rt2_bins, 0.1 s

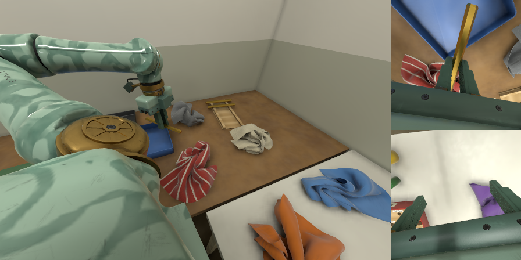R 302 -360 182, 0 1 -100, 0 100 1, 110. L 250 446 116, 4 -7 -100, 84 54 -1, 14. Base. Head 62 42. Camera 183 74 413, 35 66 -67, 88 -47 0

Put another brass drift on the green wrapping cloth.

0 128 128 128 128 128 128 0 128 128 128 128 128 128 234 128 128 128 128 128
